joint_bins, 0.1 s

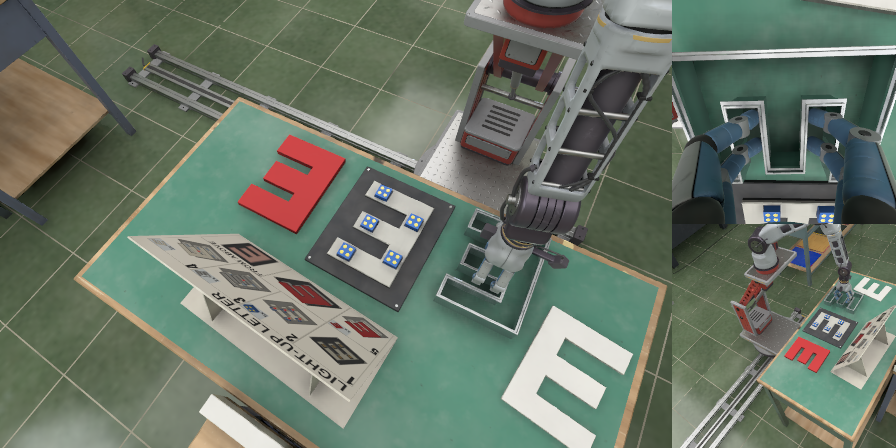R joints -16 58 106 0 16 15, 621 147 37, -1 0 -100, 100 3 -1, 51, tips 18 -34 146, 18 33 146, -18 33 146, -18 -33 146. Torso joints 615. Base. Camera 995 70 801, -35 -29 -89, -52 85 -7

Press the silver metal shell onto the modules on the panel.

128 128 128 128 128 128 124 128 128 128 128 128 128 128 128 128 128 128 128 128 128 128 128
